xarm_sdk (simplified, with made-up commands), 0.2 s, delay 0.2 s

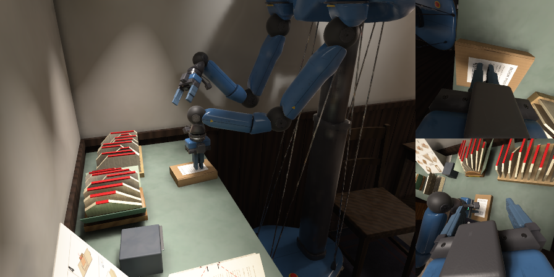R 575 -133 289, 54 52 -66, 41 -85 -33, 94. L 558 46 56, -1 0 -100, 100 10 -1, 12. Base. Camera 850 1134 680, -27 -87 -41, -95 30 -1
right.set_servo_cartesian([574.8, -133.3, 288.9, -153.1, -42.2, 6.7])
right.set_gripper_position(847)
left.set_servo_cartesian([557.9, 46.1, 55.6, -179.7, 0.0, 95.5])
left.set_gripper_position(112)
base.move(0.0, 0.0, 0.0)

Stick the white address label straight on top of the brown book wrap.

right.set_servo_cartesian([572.7, -133.1, 290.0, -153.2, -42.3, 6.7])
left.set_servo_cartesian([537.8, 45.2, 42.4, -179.8, -0.1, 95.5])
base.move(-0.2, 0.0, 0.0)
